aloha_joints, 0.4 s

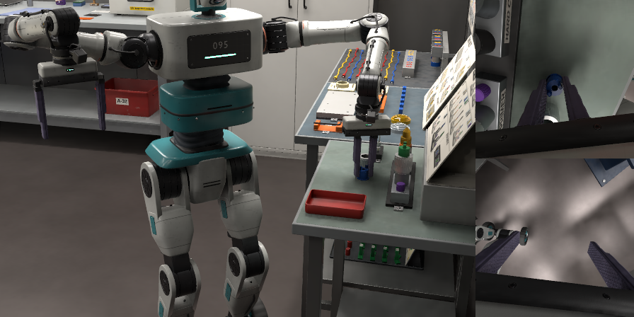R joints 11 105 5 103 109 -102 14, 341 -487 246, 0 0 -100, 0 -100 0, 128. L joints 103 55 -120 101 93 -70 21, 459 307 21, 0 0 -100, -38 -93 0, 29. Torso joints 385. Base. Camera 1883 -815 771, -83 42 -37, 45 89 -1
[1.791, 0.960, -2.089, 1.761, 1.631, -1.218, 0.373, 0.22, 0.192, 1.841, 0.086, 1.796, 1.899, -1.778, 0.245, 1.00, 0.385, 0.000, 0.000, 0.000]

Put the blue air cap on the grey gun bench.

[1.788, 0.960, -2.088, 1.756, 1.632, -1.216, 0.368, 0.37, 0.190, 1.841, 0.087, 1.796, 1.900, -1.777, 0.246, 1.00, 0.385, 0.000, 0.000, 0.000]
